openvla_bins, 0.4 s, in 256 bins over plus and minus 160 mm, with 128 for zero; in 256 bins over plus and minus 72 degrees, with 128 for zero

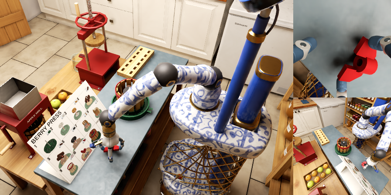R -178 276 1260, -3 74 67, -7 -67 74, 82, tips 0 -48 146, 44 24 146, -43 24 146. Base. Camera 1164, 1 -67 -74

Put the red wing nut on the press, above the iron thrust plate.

123 131 115 101 129 130 121 128 128 128 127 128 128 129 128 128 128 128 128
